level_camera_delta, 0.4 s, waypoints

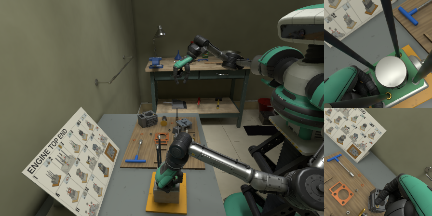R 89 323 957, -1 100 -1, -99 -1 -14, 11, tips 15 29 124, 15 66 125, 6 44 74, -10 41 66, -21 39 60. L 23 559 491, 40 91 12, 92 -39 -7, 0, tips 17 -37 108, 20 -50 108, 6 -45 63, -10 -43 56, -22 -42 51. Base. Camera 646, -2 44 90, 100 4 0

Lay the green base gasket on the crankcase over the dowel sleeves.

R499500500500500500501t500500500i500500500m500500500r500500499l499500499 L501506500500500499500t500501500i500499500m500500500r500500500l500500500 B500500500
